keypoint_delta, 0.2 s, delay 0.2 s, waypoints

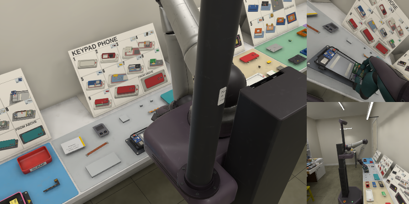R 26 871 837, 2 100 -2, -51 3 86, 0, tips 18 34 107, 19 54 109, 7 44 63, -10 42 56, -22 42 51. Base. Camera 904, -1 66 75, 100 2 0

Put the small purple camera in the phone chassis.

R501501500501500497497500504t500506497i501493496m500500500r500500500l501499500 B500500500
